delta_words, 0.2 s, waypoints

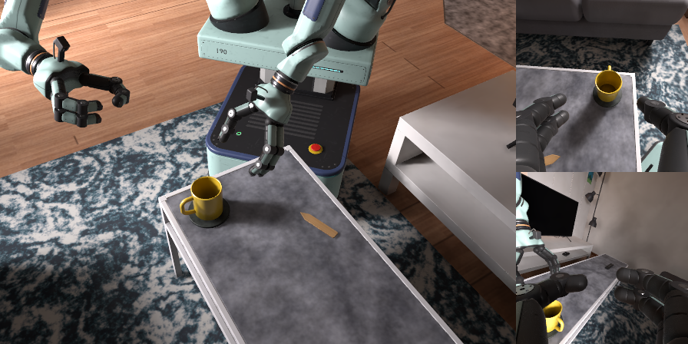R -286 612 725, 82 14 -55, -51 -25 -82, 39, tips 0 -32 158, 15 29 160, -15 29 160. L -26 795 793, -50 79 -37, -62 -2 79, 112, tips 0 68 177, 15 -67 178, -15 -67 178. Camera 1378, 1 74 67, 100 -2 0

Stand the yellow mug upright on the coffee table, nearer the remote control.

R right 0 close 1t500500500i500500500m500500500 L left 22 down 10 tipaway 2 ccw 1 tipright 3 open 1t500501500i500500500m500500500
